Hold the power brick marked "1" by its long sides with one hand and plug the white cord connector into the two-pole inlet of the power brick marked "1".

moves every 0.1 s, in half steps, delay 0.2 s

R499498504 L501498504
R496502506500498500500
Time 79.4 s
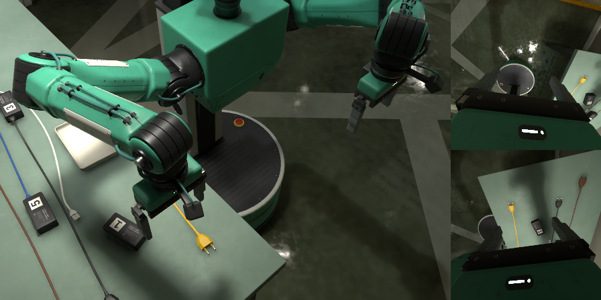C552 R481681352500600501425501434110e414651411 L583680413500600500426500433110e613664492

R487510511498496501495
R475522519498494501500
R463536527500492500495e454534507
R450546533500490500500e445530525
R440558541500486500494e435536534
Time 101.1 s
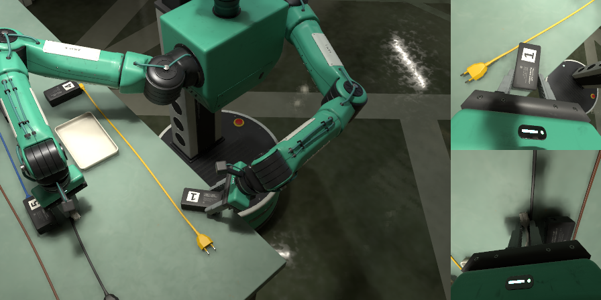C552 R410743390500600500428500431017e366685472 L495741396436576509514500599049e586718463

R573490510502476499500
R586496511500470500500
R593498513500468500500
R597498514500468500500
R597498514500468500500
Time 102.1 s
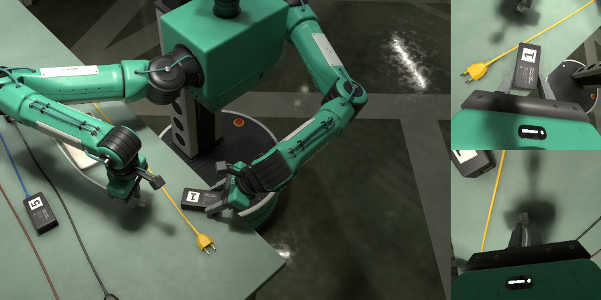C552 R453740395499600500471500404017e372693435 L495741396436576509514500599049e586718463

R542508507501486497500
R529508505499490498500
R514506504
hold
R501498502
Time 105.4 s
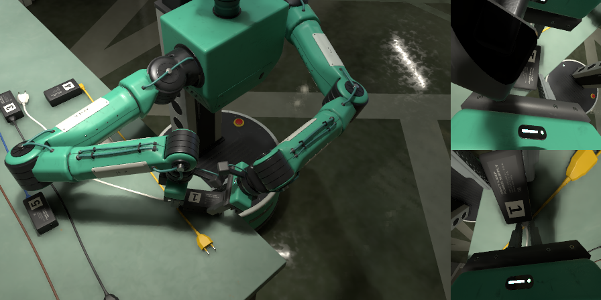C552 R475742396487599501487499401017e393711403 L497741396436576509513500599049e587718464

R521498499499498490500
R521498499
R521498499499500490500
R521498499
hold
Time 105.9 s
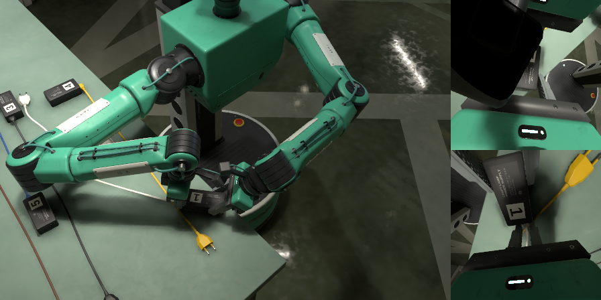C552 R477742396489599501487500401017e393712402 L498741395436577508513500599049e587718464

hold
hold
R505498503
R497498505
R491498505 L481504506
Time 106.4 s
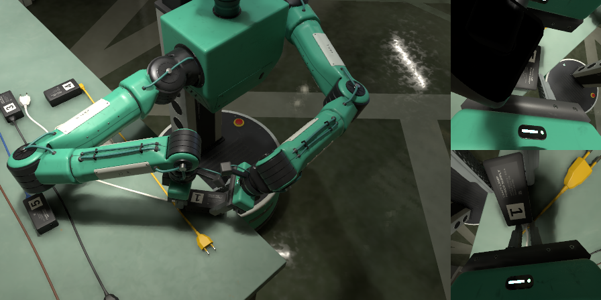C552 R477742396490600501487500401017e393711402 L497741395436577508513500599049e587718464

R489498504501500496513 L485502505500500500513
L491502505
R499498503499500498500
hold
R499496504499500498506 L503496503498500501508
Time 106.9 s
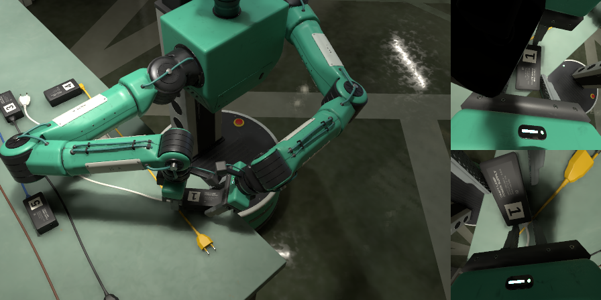C552 R475742396493600501487500401030e389708407 L495742396437577509513500599062e586718463

R497490503 L507490502
R493480504498500494510 L515482501500500500506
R487462504498500488500 L531468498
R481444506496500482510 L545456496500500500504
R477430506497500478500 L556444496
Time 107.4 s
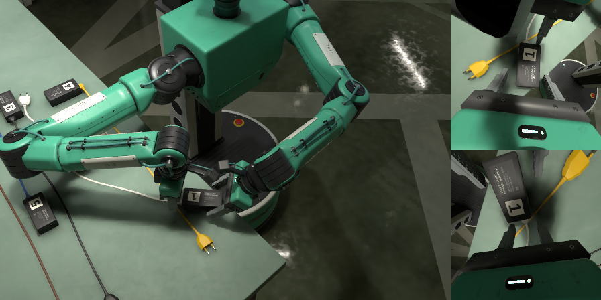C552 R473738396498600500487500401046e385705411 L499738395436577509513500599076e588717464

R473426507497500478504e455478568 L558438496
R477436506497500480500 L551448496
R485454505499500485500 L537464498
R492476503499500492500 L519480500
hold
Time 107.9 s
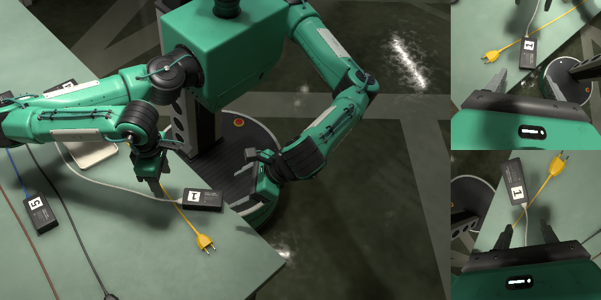C552 R467721397516599498487500401060e376699426 L512725394436577508513500599080e593710466

R499498503 L501498502
hold
hold
hold
hold
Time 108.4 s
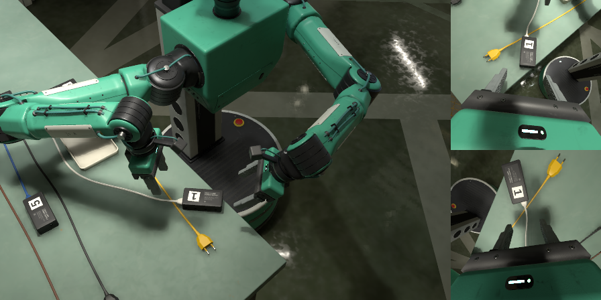C552 R467721397517598498487500401060e375699427 L513724394436577509513500599080e593710466

hold
hold
hold
hold
hold
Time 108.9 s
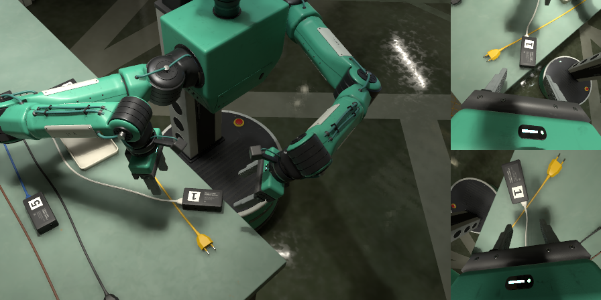C552 R467721397517598498487500401060e375699427 L513724394436577508513500599080e593710466

done
